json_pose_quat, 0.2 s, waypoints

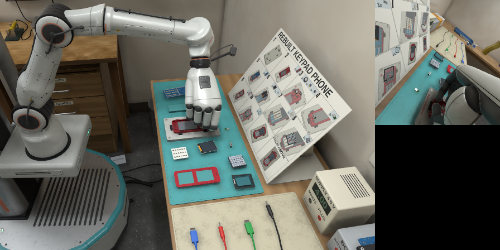R 673 -103 17, 0 -1 -100, 10 -100 1, 0, tips 24 51 155, 26 80 156, 9 62 100, -14 58 89, -30 56 80. Base. Camera 564 -819 704, 4 72 -69, 100 -4 2
{"arm": {"position": [0.673, -0.103, 0.017], "rotation": [0.003, 0.999, 0.050, 0.001], "gripper": 0.000, "thumb": [0.024, 0.051, 0.155], "index": [0.026, 0.080, 0.156], "middle": [0.009, 0.062, 0.100], "ring": [-0.014, 0.058, 0.089], "little": [-0.030, 0.056, 0.080]}, "base": [0.000, 0.000, 0.000]}

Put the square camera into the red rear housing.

{"arm": {"gripper": 0.004, "thumb": [0.024, 0.048, 0.155], "index": [0.025, 0.085, 0.157]}}
